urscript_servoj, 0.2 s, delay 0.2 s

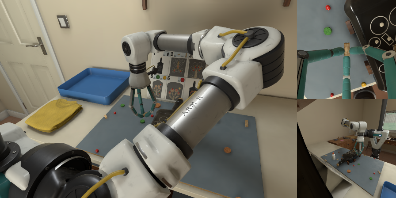R joints 129 30 -108 103 -67 82 26, 497 -28 107, 1 0 -100, -74 -67 -1, 10, tips 0 -11 199, 11 7 199, -8 5 199. Torso joints 211. Camera 5 -362 576, 71 43 -55, 48 -87 -7
servoj([2.2567, 0.5227, -1.8843, 1.7934, -1.1734, 1.4299, 0.4455])
rq_move(241)
set_thumb([0.000, -0.011, 0.199])
set_index([0.011, 0.007, 0.199])
set_middle([-0.008, 0.005, 0.199])
set_torso([0.211])

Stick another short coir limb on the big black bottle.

servoj([2.4229, 0.7368, -1.9620, 2.0928, -1.1080, 1.4210, 1.1733])
rq_move(255)
set_thumb([0.000, -0.007, 0.197])
set_index([0.004, 0.002, 0.196])
set_middle([-0.005, 0.003, 0.198])
set_torso([0.214])
